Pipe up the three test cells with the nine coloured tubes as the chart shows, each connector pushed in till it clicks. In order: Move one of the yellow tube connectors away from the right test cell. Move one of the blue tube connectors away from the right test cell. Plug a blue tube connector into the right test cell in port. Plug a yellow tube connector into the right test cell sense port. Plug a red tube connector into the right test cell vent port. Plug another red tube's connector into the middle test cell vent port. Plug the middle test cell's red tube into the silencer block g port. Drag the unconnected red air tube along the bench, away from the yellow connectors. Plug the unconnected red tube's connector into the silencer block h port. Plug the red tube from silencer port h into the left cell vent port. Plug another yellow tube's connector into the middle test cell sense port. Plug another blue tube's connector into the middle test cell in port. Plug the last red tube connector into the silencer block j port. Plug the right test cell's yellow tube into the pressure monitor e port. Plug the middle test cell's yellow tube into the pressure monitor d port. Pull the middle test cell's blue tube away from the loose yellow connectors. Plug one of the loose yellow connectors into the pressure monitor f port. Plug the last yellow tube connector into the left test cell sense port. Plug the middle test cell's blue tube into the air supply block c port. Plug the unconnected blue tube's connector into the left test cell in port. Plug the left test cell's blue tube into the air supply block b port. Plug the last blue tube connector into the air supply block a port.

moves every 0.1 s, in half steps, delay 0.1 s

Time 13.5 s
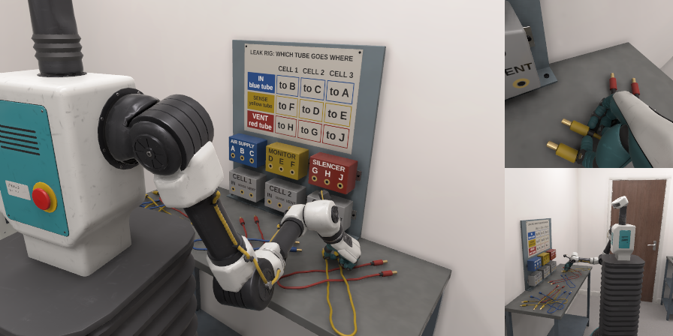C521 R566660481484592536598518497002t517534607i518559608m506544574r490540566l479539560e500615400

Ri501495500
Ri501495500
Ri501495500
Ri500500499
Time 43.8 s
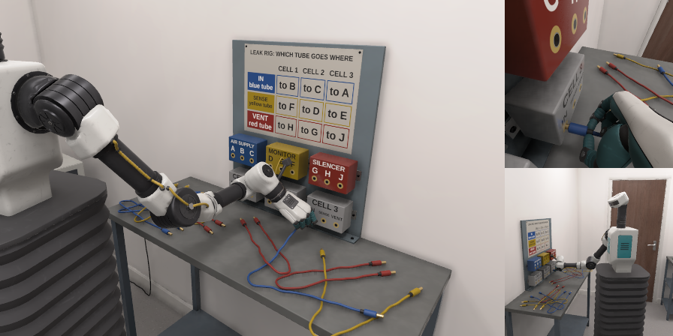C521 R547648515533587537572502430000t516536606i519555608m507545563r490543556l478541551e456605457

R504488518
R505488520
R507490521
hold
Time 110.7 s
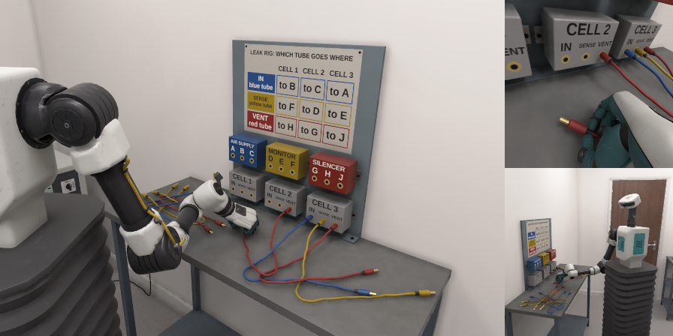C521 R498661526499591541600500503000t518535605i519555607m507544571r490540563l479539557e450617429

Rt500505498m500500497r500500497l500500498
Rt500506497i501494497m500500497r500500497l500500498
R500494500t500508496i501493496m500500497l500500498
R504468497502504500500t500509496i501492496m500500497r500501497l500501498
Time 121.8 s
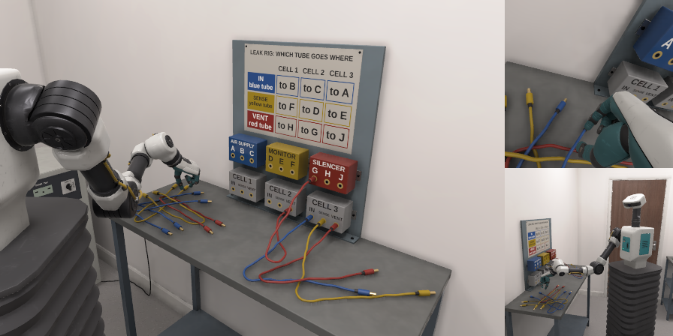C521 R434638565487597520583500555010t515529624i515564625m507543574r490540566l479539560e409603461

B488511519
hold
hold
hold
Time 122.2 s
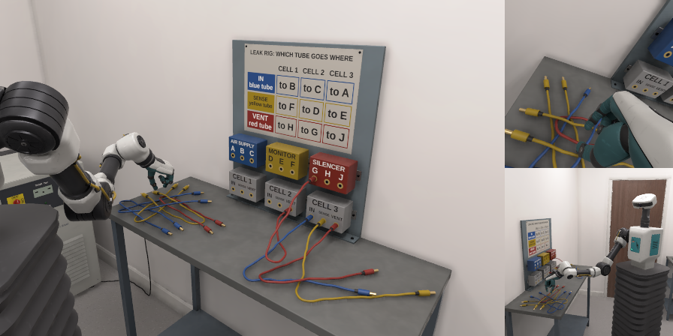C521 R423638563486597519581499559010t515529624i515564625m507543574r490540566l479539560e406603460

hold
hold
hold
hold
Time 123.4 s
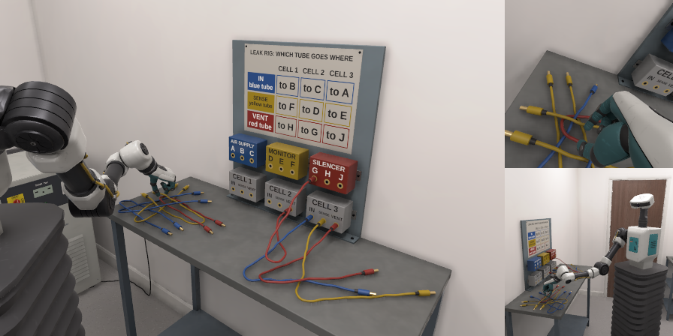C521 R421648567486597519581500559002t516534624i516560624m507543573r490540565l478539559e404601462

R498540500t500499500i500502501m500500501r500500501l500500501
R497520496t500506499i501495499m500500499r500500499l500500499
R497506496t499498501i499501501m500500501r500500501l500500501
R498498498t500505499i501494499m500500499r500500499l500500499
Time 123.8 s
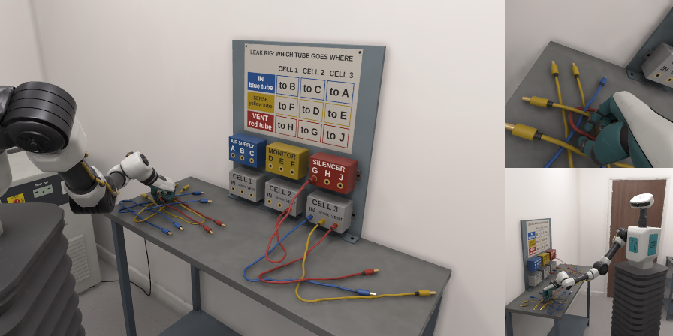C521 R420656567485597520581500559000t516537623i516558624m506543573r490540565l479539559e404600463

Rt499495501i499503501m500500501r500500501l500500501
hold
hold
Rt500496501
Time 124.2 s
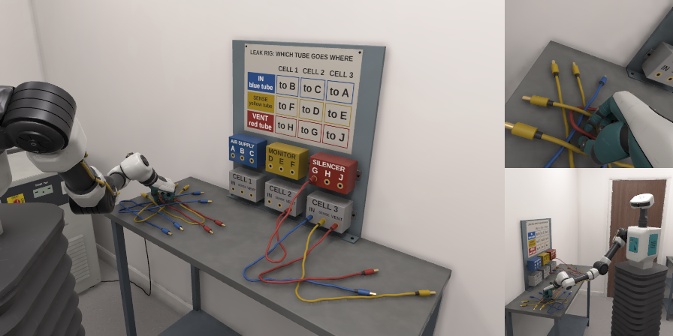C521 R420656568485597520581500559002t515535624i516560625m506543574r490540566l478539560e404600463

R499496496t500497501
Rt500497501
hold
R497498496
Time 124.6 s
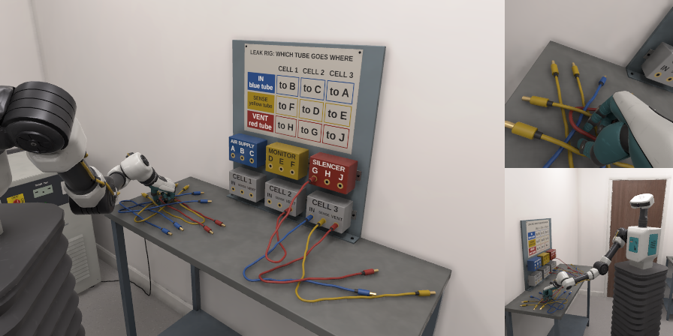C521 R420656567485597520581500559004t515533624i516560625m506543574r490540566l478539560e404600463

hold
hold
Rt499505500i500496500
hold
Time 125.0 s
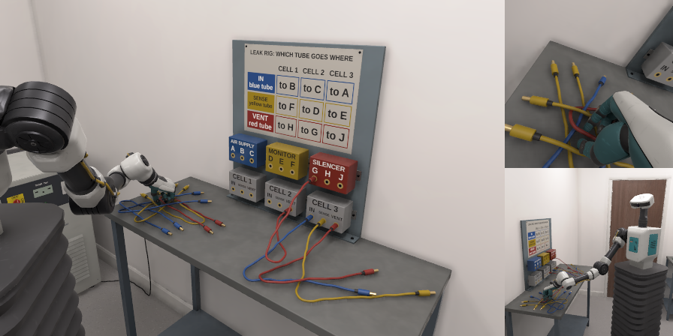C521 R420656567485597520581500559004t515533624i516560625m506543574r490540566l478539560e404600463

Rt500505500i501496500
Rt500506499i501496500
Ri501496500
Rt499505500i500496500
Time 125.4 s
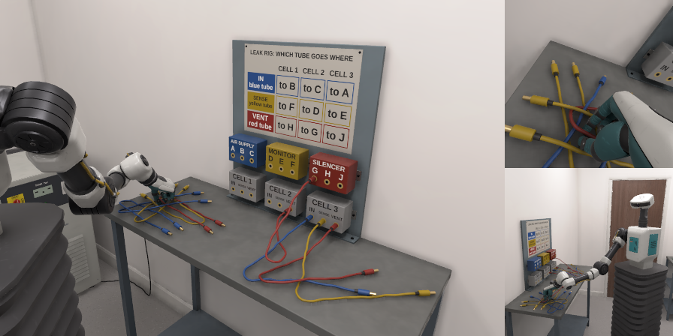C521 R420656567485597520581500559000t515539624i517555625m506543574r490540566l478539560e404600463

Rt499504500i500496500
Rt499505500i500495499
Rt500506499i501493498
Rt500507498i501492498
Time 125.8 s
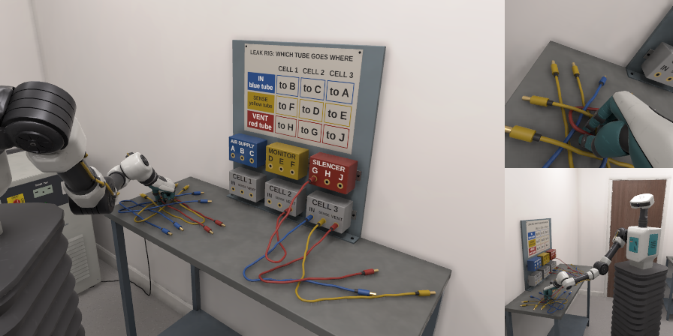C521 R420656567485597520581500559000t515540625i516554626m506543574r490540566l478539560e404600463

Rt501515494i503484494m500500497r500500498l501500498
R498496498t502523490i504476490r500500497
R494478501t502524489i504476489m500500497l501500497
R486452504m500500497r500500497l501500497
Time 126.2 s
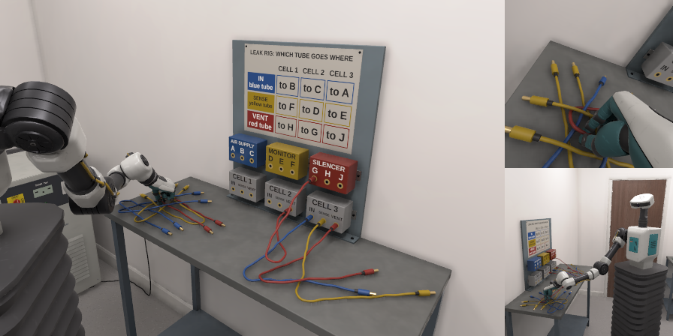C521 R420655567485597520581500559000t516541625i517552626m506543572r490540564l479539558e404600463

R481428509t501517493i502483493m500500497r500500497
R477414511t500512496i501489496m500500497r500500497l500500498
R477408511m500500497r500500497l500500498
R479406509t500515495i501487495m500500497l500500498
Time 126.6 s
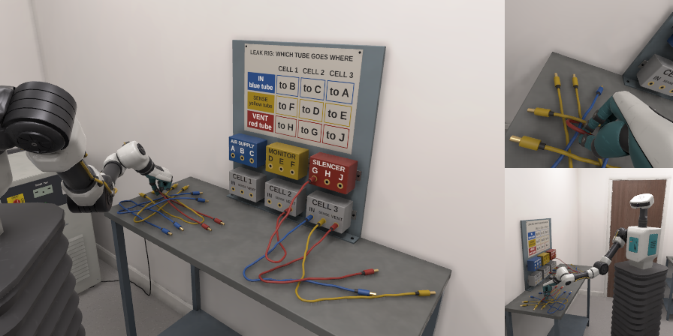C521 R417641570485597520581500559000t516540625i517552626m506543568r490540560l479539555e401598465

R481406509t501517494i502484494m500500497r500501497l500501498
R485402508t501519493i503482493m500500497l500501498
R487404506t502521492i504480492m500501498
R489402506t502524490i504479490m500501498r499501499l500501499
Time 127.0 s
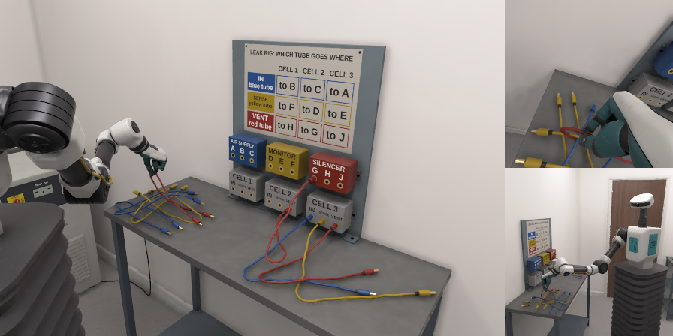C521 R413623572485597520581500559000t515540625i517551626m506544564r490541557l479540552e399593469

R489404506t502525490i504477490m500501499
R489406506r500501499l500501499
R490404503r500501499l500501499
R492406501
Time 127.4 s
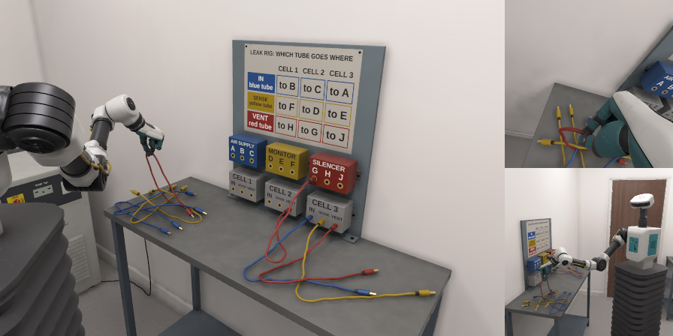C521 R411604573485597520581500559000t515540625i517551625m506545563r490542557l478541551e397586474

R498406498r500501499
R501406494
R505404491
R507404491
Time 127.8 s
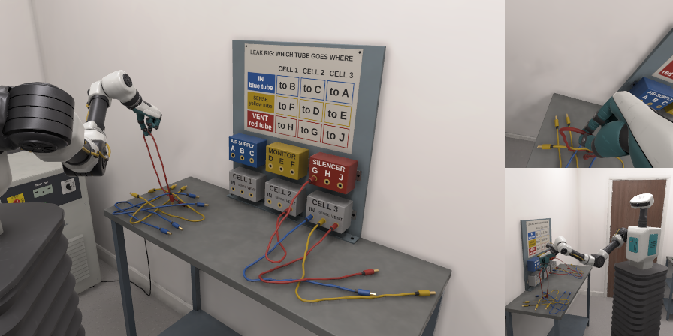C521 R411586573485597520581500559000t515540625i517551625m506545563r490543556l478542551e396578479

R509402491
R507404489
R505408489
R505414491
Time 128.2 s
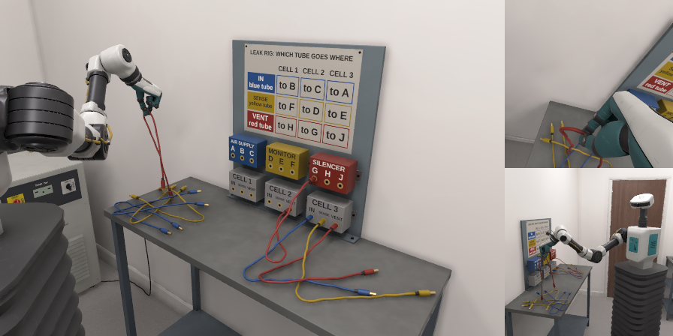C521 R413567572485597520580500559000t515540625i517551625m506545563r490543556l478542551e397567484

R505426491
R503440494
R501464494t502519493i503484493
Rt501513496i502489496
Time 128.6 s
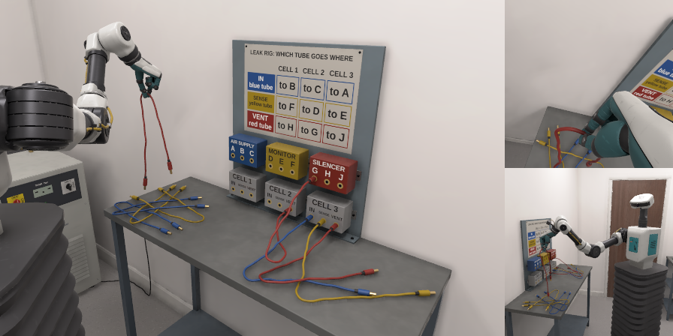C521 R414554571485597520580500559000t515540625i517551625m506545563r490543556l478542551e397560487

hold
hold
hold
hold
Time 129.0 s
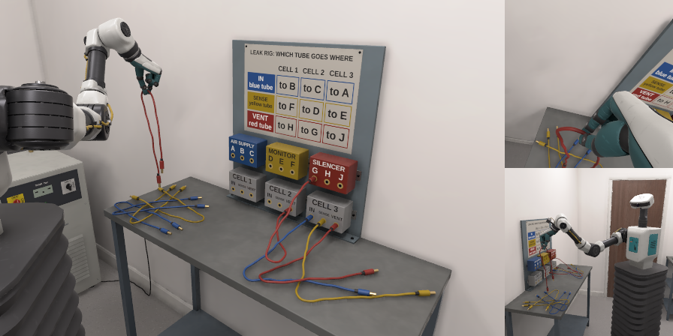C521 R415553571485597520580500559000t515541625i517552626m506545563r490543556l478542551e397560487

hold
hold
hold
hold
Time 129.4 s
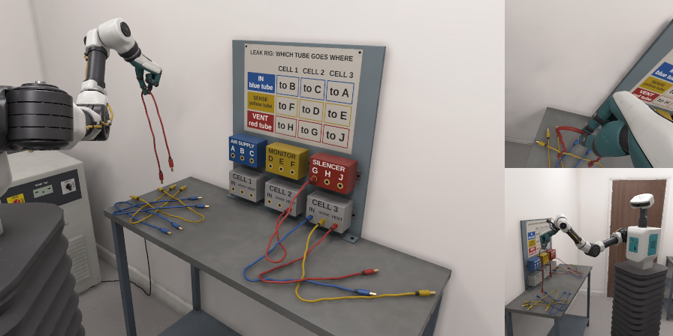C521 R415553570485597520581500559000t515541625i517552626m506545563r490543556l478542551e397560487

hold
hold
hold
hold
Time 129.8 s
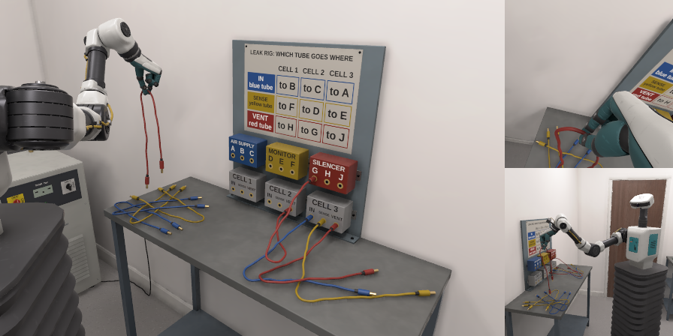C521 R414553571485597520581500559000t515541625i517552626m506545563r490543556l478542551e397560487

hold
hold
hold
hold
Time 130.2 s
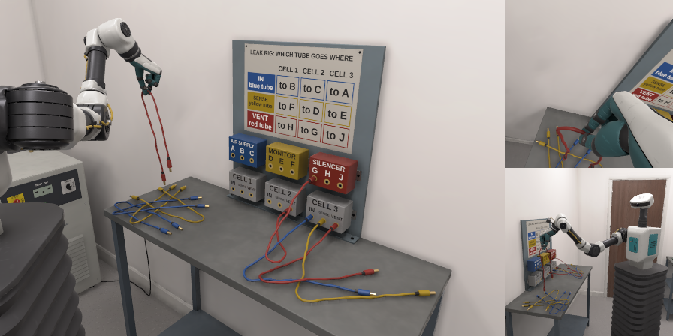C521 R414553571485597520580500559000t515541625i517552626m506545563r490543556l478542551e397560487

hold
hold
hold
hold
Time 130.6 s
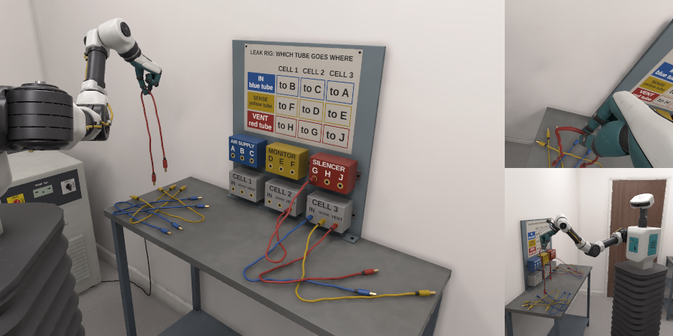C521 R414553571485597520580500559000t515541625i517552626m506545563r490543556l478542551e397560487

hold
hold
hold
hold
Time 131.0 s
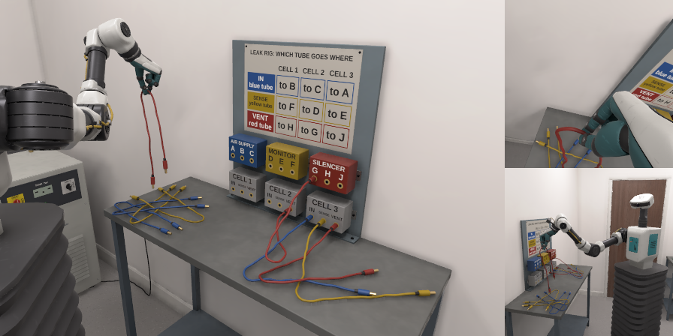C521 R414553571485597520580500559000t515541625i517552626m506545563r490543556l478542551e397560487

hold
hold
hold
hold
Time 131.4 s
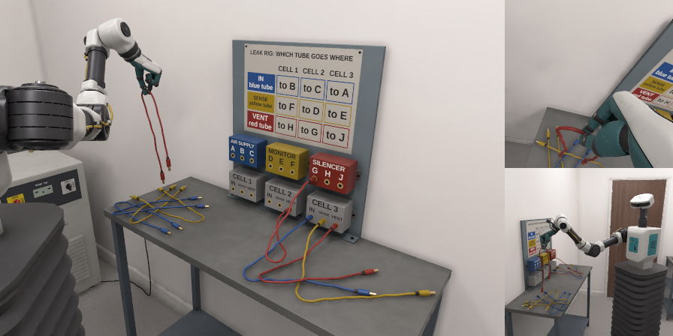C521 R414553571485597520580500559000t515541625i517552626m506545563r490543556l478542551e397560487

hold
hold
hold
hold
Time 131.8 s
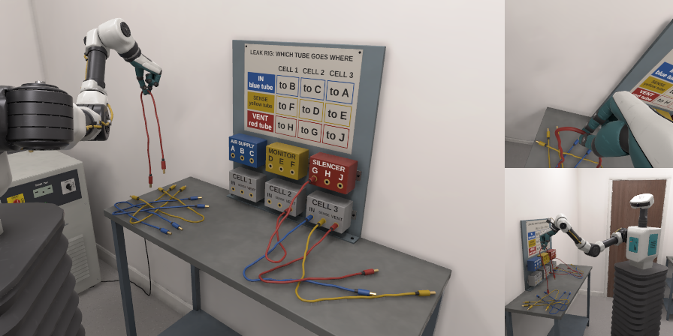C521 R414553571485597520581500559000t515541625i517552626m506545563r490543556l478542551e397560487

hold
hold
hold
hold
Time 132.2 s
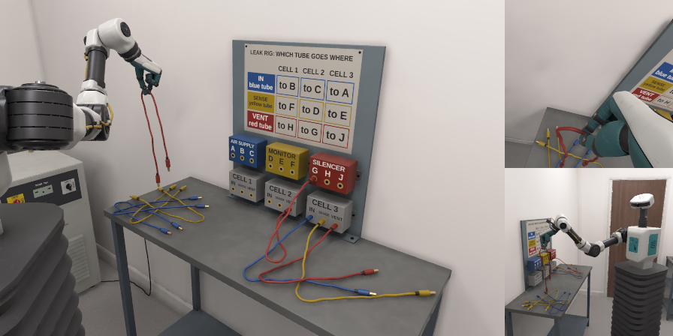C521 R414553571485597520580500559000t515541625i517552626m506545563r490543556l478542551e397560487

hold
hold
hold
hold
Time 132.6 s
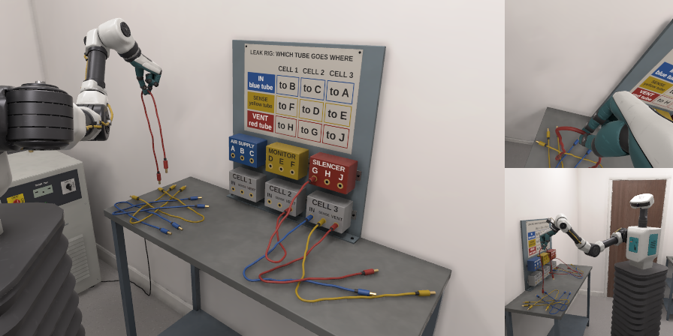C521 R414553571485597520581500559000t515541625i517552626m506545563r490543556l478542551e397560487

hold
hold
hold
hold
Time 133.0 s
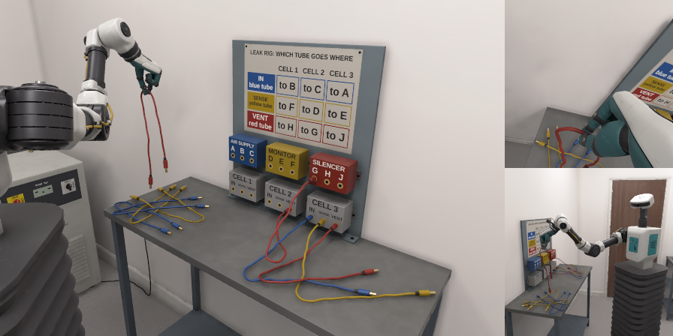C521 R414553571485597520580500559000t515541625i517552626m506545563r490543556l478542551e397560487

hold
hold
hold
hold
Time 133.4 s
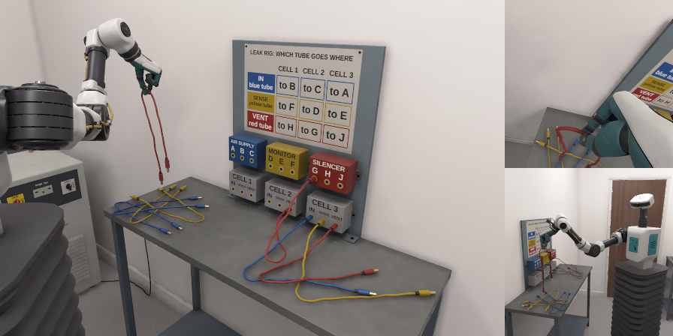C521 R414553571485597520580500559000t515541625i517552626m506545563r490543556l478542551e397560487

hold
hold
hold
hold
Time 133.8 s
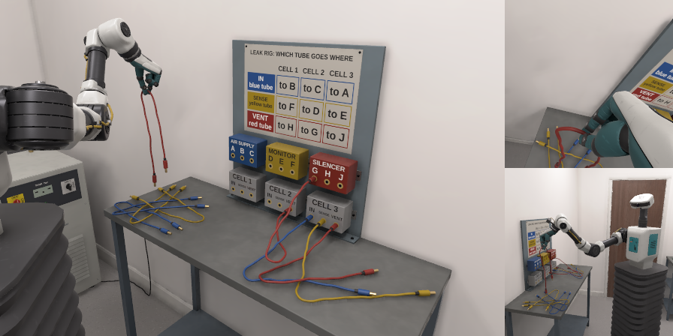C521 R414553571485597520580500559000t515541625i517552626m506545563r490543556l478542551e397560487

hold
hold
hold
hold
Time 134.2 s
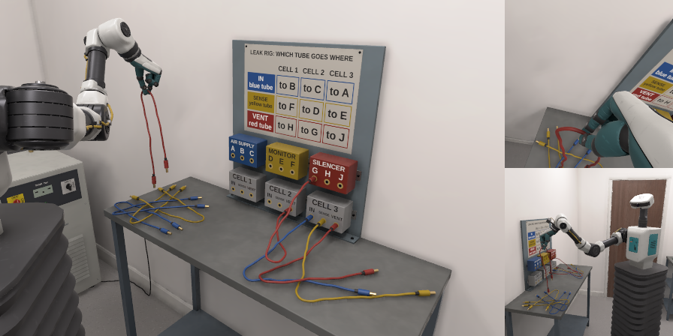C521 R414553571485597520580500559000t515541625i517552626m506545563r490543556l478542551e397560487

hold
hold
hold
hold
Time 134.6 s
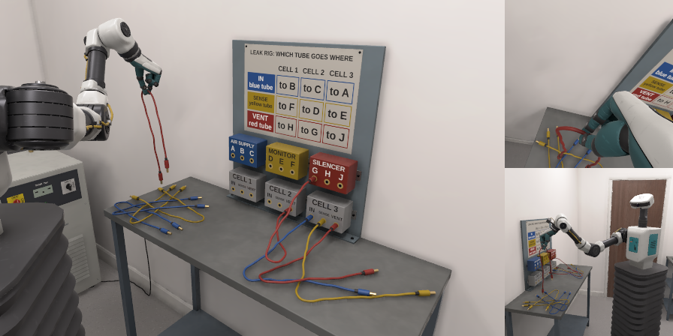C521 R414553571485597520580500559000t515541625i517552626m506545563r490543556l478542551e397560487

hold
hold
hold
hold
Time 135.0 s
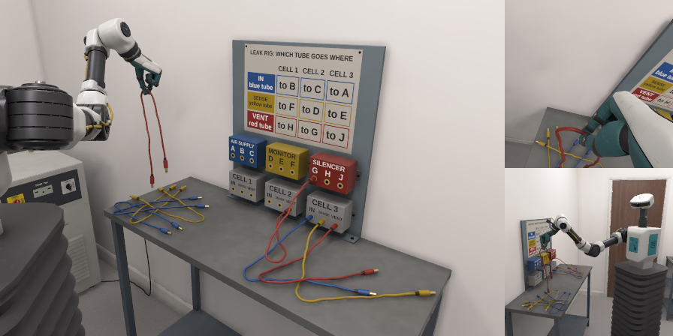C521 R414553571485597520580500559000t515541625i517552626m506545563r490543556l478542551e397560487

hold
hold
hold
hold
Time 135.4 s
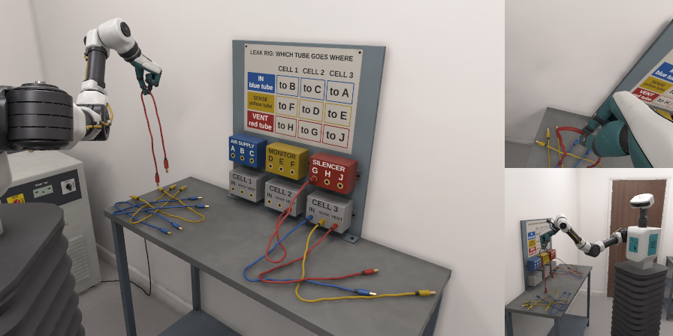C521 R414553571485597520580500559000t515541625i517552626m506545563r490543556l478542551e397560487

hold
hold
hold
hold
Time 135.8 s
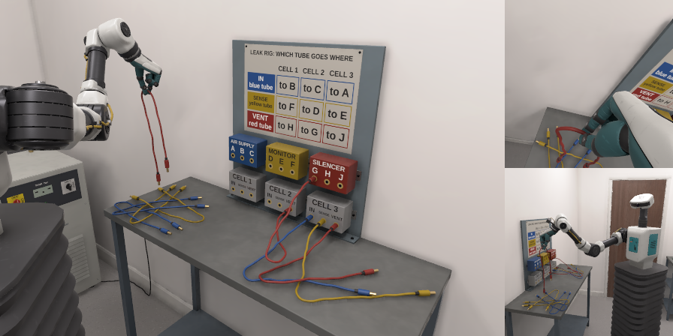C521 R414553571485597520580500559000t515541625i517552626m506545563r490543556l478542551e397560487

hold
B499499499
B495494495
B489487489
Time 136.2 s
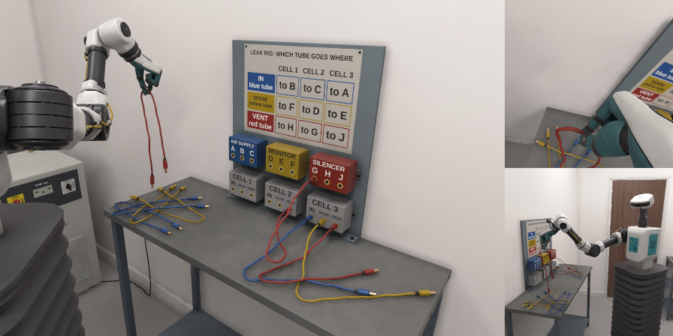C521 R416553570486597520581500559000t515541625i517552626m506545563r490543556l478542551e399560486

B483480482
B477475477
B473471474
B472468472
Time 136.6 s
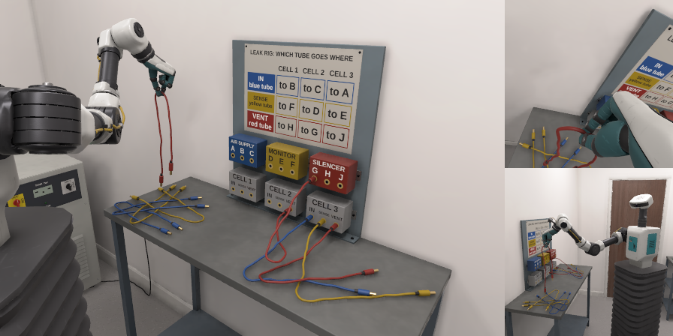C521 R435553560487597521584500554000t515541625i517552626m506545563r490543556l478542551e416560475

B473469472
B474471473
B478475477
B483480482
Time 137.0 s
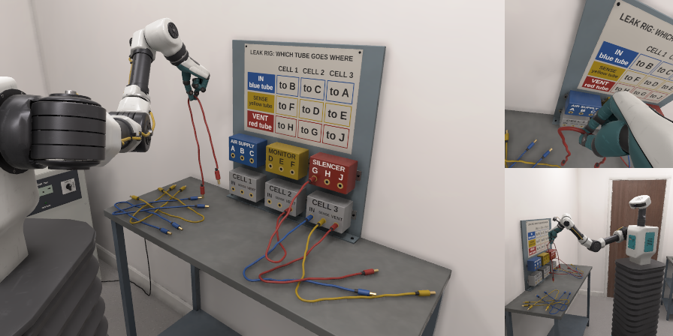C521 R463553543488597522588500547000t515541625i517552626m506545563r490543556l478542551e435560462

B489487488
hold
hold
hold
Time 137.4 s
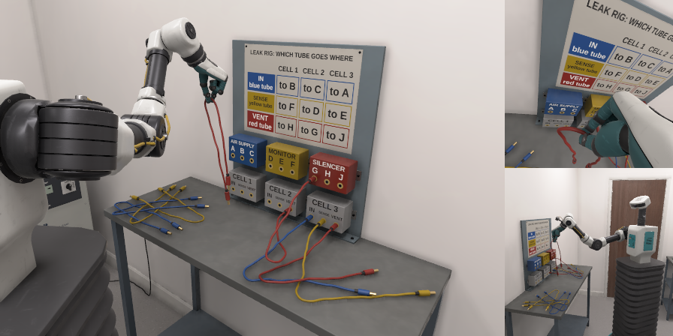C521 R472553536489597522589500545000t515541625i517552626m506545563r490543556l478542551e439559458

hold
hold
R507494491500502500500
hold
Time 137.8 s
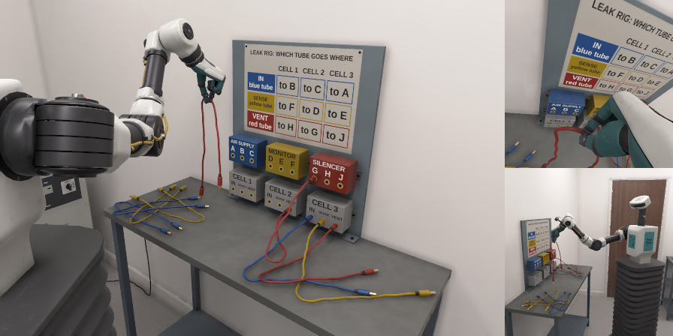C521 R471553538489597522589500545000t515541625i517552626m506545563r490543556l478542551e440560458

hold
hold
R496496499
hold
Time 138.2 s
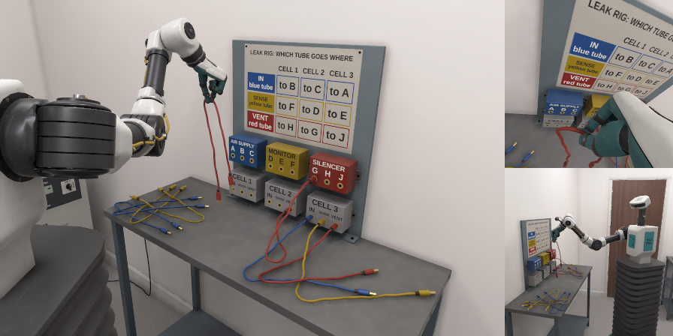C521 R471553537489597522590500544000t515541625i517552626m506545563r490543556l478542551e440559458

hold
hold
R502498500500490500500
R505498503500478500500
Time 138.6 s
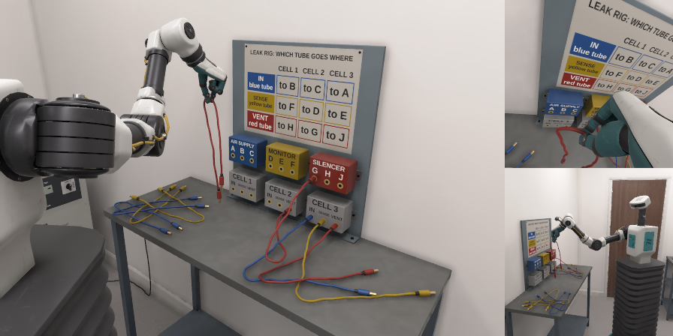C521 R471553537489597522590500545000t515541625i517552626m506545563r490543556l478542551e440560458

R509498505500468500500
R511498505500462500500
R513500504500460500500
R511500507500460500500t501515495i502486495
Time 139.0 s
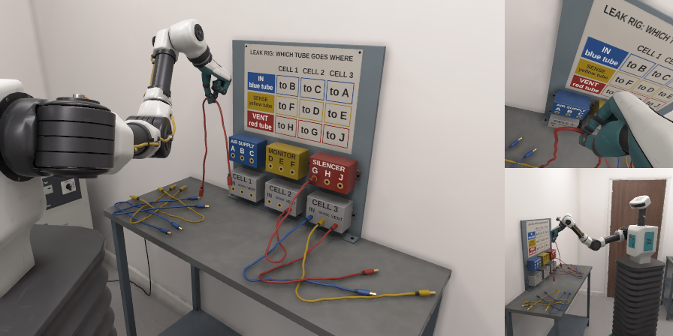C521 R474554539484597518577500564000t515541625i517552626m506545563r490543556l478542551e446561457

R511498507502460500500t501514495i502487495
R511498507502460500500t502516494i503485494
R511500505500460500500t501519493i503483493
R511500505500462500500t501523492i503480492
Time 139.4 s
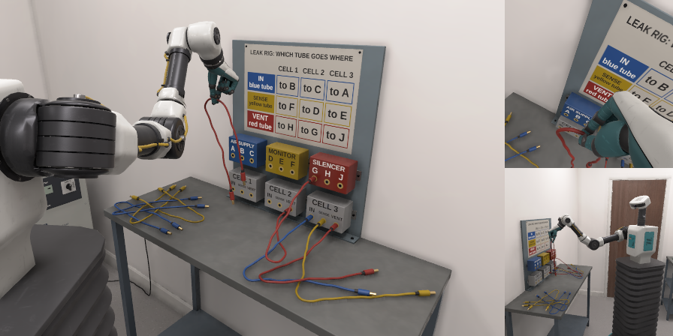C521 R476554540480597513556500583000t516539625i518551625m506545563r490543556l478542551e453560457

R511500505502462500500t501526491i502479490
R509502505502460500500t501523492i502481491
R506502503500460500500t501524491i503478490
R506506501500462500500t502525490i504475488
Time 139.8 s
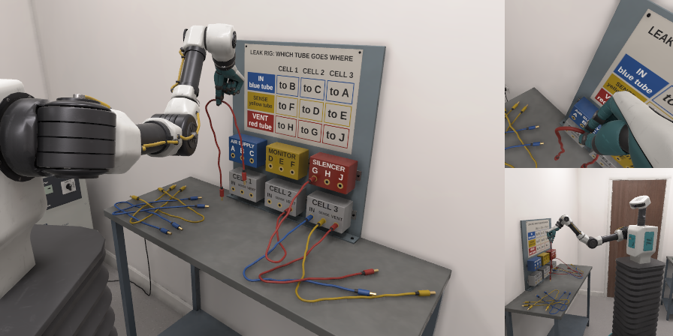C521 R479556542477597507530500595000t515542625i517553626m506545563r490543556l478542551e460557456

R504522499500460500500t502521492i504478491
R501542494500462500500t502519493i504479492
R493558477502472500500t501512496i502486495m500501499
R484568458502482500500
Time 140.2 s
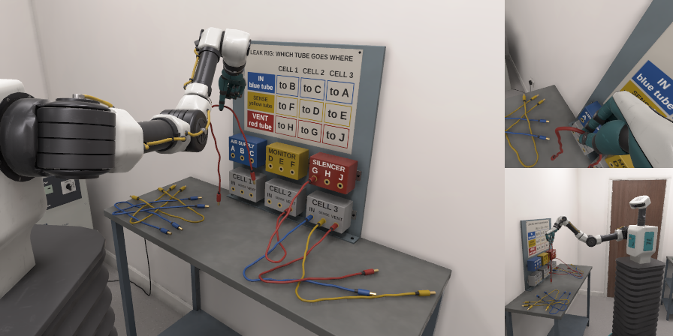C521 R480562541476597501504500600000t515541626i516553626m506545563r490543556l478542551e465560454

R478568442500490500500
R475562433t501517494i503484494
R474560429t501519493i503482493
R474558429t501521492i503480491
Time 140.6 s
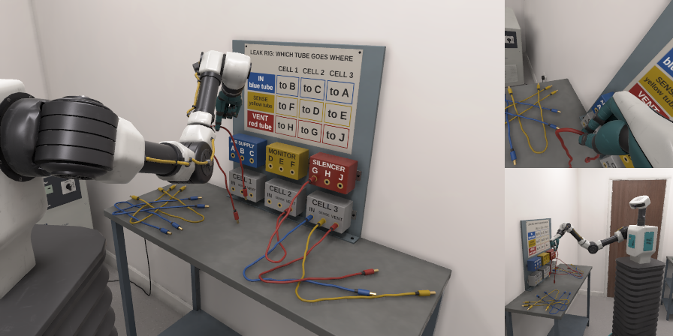C521 R476576530476597500498500600000t516540626i517552626m506546562r490543556l478542551e468580444

R474560431t501523491i502478490
R474560431t500525490i501476489
R475560433t501525490i503475488
R476560431
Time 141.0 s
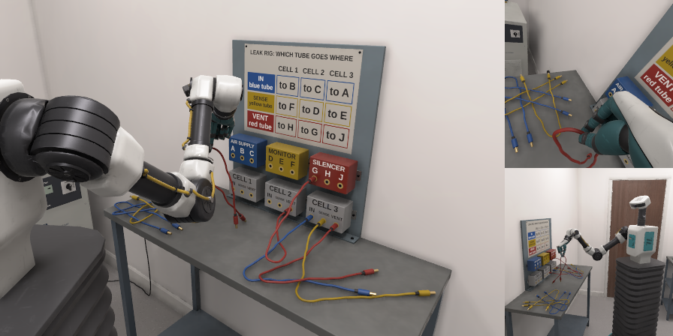C521 R470591514476597500498500600000t515541625i517552626m506546562r490543556l478542551e469595431

R476560431
R474560431
R474560431
R474560431t502518493i504481492
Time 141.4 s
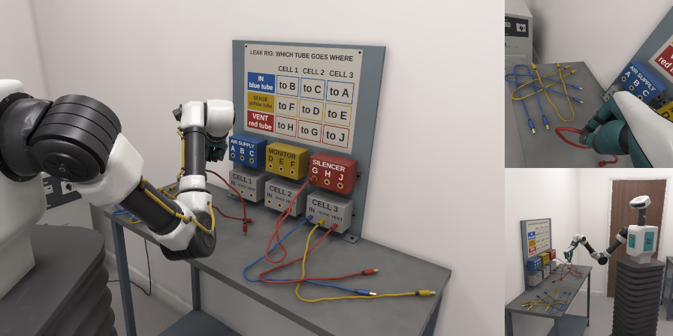C521 R466602502476597500498500600000t515542625i516552626m506546562r490543556l478542551e470607414

R475562433t501513496i502486495
R475564435
R478570442
R481576452
